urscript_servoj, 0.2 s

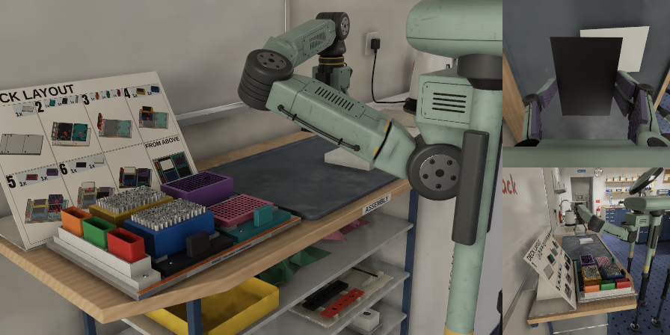R joints -30 112 70 105 63 101 8, 610 -206 110, 1 -1 -100, -100 -1 -1, 89. Torso joints 580. Base. Camera -168 905 403, 66 -69 -29, -73 -69 -2
servoj([-0.5292, 1.9612, 1.2283, 1.8327, 1.0990, 1.7618, 0.1397])
rq_move(67)
set_torso([0.580])
set_base([0.000, 0.000, 0.0000])

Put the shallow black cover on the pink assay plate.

servoj([-0.7146, 1.9393, 1.1608, 1.9560, 1.0607, 1.7786, 0.1848])
rq_move(85)
set_base([0.000, 0.000, 0.0001])
